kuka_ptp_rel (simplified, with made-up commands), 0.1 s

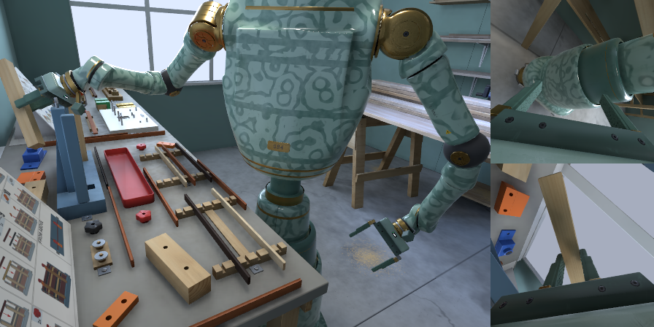R joints -34 42 44 123 24 -75 -67, 314 -667 1055, 51 -76 -41, 82 27 51, 29. L joints 6 43 -122 56 -100 -68 36, -7 276 629, 30 -72 -62, -45 -68 58, 110. Torso joints 391. Base. Camera 873 163 1258, -87 -30 -39, -35 94 4

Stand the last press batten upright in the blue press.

R: PTP_REL {A1 -4.88, A2 -4.41, A3 0.82, A4 2.55, A5 -7.63, A6 6.67, A7 -2.00}
R: GRIP(19.5)
